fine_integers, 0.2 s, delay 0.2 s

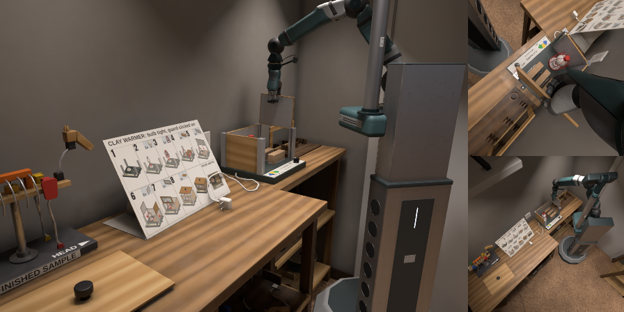R 361 393 301, 47 -37 -80, -58 56 -60, 0, tips 18 54 118, 23 66 100, 5 69 107. Base. Camera -1205 867 471, 95 -16 -27, -17 -99 0
36076,39300,30064,-10871,25057,-8013,0,1839,5392,11802,2311,6563,10005,514,6865,10657,0,0,0

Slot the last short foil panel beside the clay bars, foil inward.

36192,39375,29254,-10865,25051,-8035,0,2198,7132,10653,2277,6317,10032,510,6669,10679,-6,0,-1
